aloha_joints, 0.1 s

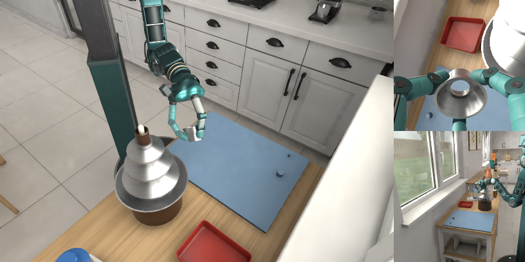R joints 88 8 119 19 -48 153, 128 -517 266, 6 -68 -73, -35 67 -65, 33, tips 0 -23 152, 22 12 152, -23 13 152. Torso joints 716. Base. Camera 29 -981 750, 16 69 -71, 98 -22 0
[1.541, 0.144, 2.082, 0.334, -0.832, 2.673, 0.22, 0.000, -0.023, 0.152, 0.022, 0.012, 0.152, -0.023, 0.013, 0.152, 0.716, 0.000, 0.000, 0.000]

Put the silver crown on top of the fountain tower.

[1.612, 0.268, 2.173, 0.334, -1.084, 2.716, 0.12, 0.000, -0.003, 0.141, -0.006, -0.004, 0.135, 0.005, -0.002, 0.136, 0.716, 0.000, 0.000, 0.000]
